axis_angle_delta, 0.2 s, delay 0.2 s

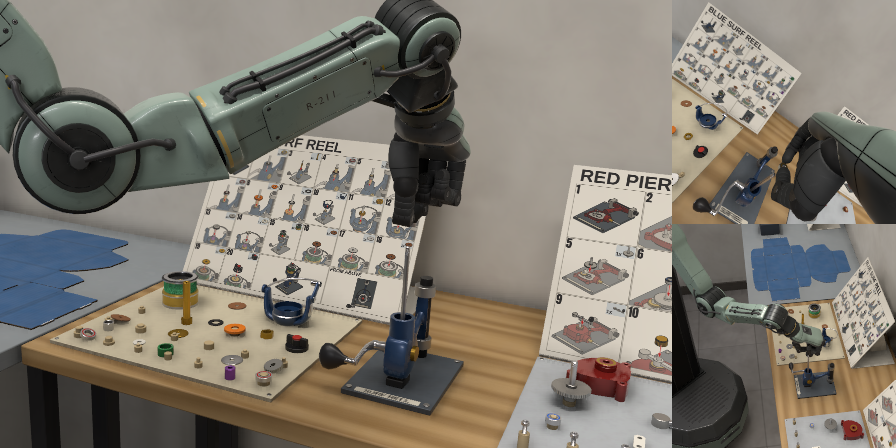R 703 157 214, -3 2 -100, 64 77 0, 1, tips 23 42 129, 24 71 131, 8 53 81, -13 50 72. Base. Camera 360 -660 440, 28 93 -25, 96 -28 5

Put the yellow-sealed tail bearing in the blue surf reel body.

position: -0.1 -0.1 -2.3; rotation: -0.08 0.99 -0.07 0.1; gripper: 0.0; thumb: 0.0 0.3 -0.2; index: 0.0 -0.2 -0.1; middle: 0.0 0.0 0.0; ring: 0.0 0.0 0.0
base: 0.0 0.0 0.0
